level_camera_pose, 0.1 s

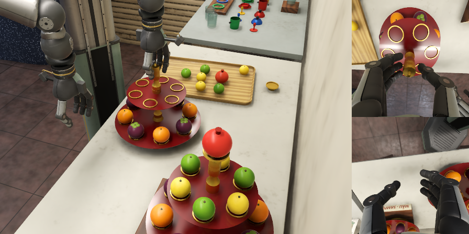R -298 600 744, 0 100 1, 37 -1 93, 44, tips 0 -31 145, 23 29 146, 0 30 146, -23 29 146. L -69 539 902, 0 100 0, -37 0 -93, 33, tips 0 26 145, 23 -24 147, 0 -25 147, -23 -24 147. Base. Camera 1585, 0 63 78, 100 0 0
R425650436500600501537499593044t500500500i500500500m500500500r500500500 L483635475500600500463500407033t500500500i500500500m500500500r500500500 B500500500

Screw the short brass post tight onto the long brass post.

R426650436500600501537500593044 L483635476500600500510500401034m500499500
